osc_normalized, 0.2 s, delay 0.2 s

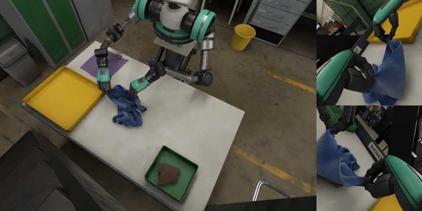R 606 -125 130, 25 19 -95, 73 61 31, 3, tips 15 41 122, 21 58 125, 4 60 125, -13 55 122, -27 57 109. L 556 35 158, 20 -15 -97, -78 58 -25, 0, tips 15 -42 122, 21 -58 125, 5 -56 124, -12 -54 122, -28 -56 109. Base. Camera 1003 456 1044, -43 -25 -86, -52 85 1

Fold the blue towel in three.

[0.045, 0.036, 0.289, 0.067, -0.125, -0.183, 1.00, 0.001, 0.012, 0.002, 0.000, 0.000, 0.000, 0.000, 0.000, 0.000, 0.000, 0.000, 0.000, 0.000, 0.000, 0.000, 0.123, 0.104, 0.280, -0.078, -0.148, 0.126, 1.00, 0.000, 0.000, 0.000, 0.000, 0.000, 0.000, 0.000, 0.000, 0.000, 0.000, 0.000, 0.000, 0.000, 0.000, 0.000, 0.000, 0.000, 0.000]
